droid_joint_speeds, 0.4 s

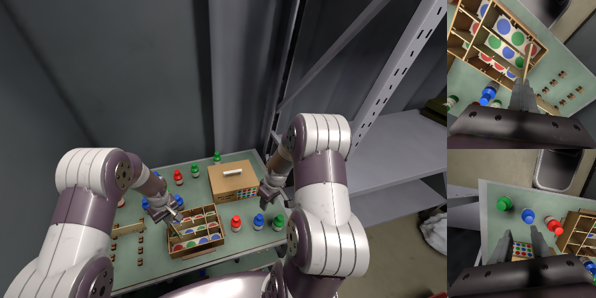R joints 18 14 33 109 -1 24 -39, 366 -290 201, 0 0 -100, -36 93 0, 38. L joints -14 25 30 101 0 23 43, 410 101 166, 1 0 -100, -48 88 0, 2. Torso joints 796. Base. Camera 22 -21 877, 70 -18 -69, -25 -97 0

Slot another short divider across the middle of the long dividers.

[0.00, 0.00, 0.00, 0.00, 0.00, 0.00, 0.00, 0.60, -0.35, 0.09, -0.04, -0.12, -0.01, 0.08, -0.34, 1.00, 0.000, 0.000, 0.000, 0.000]
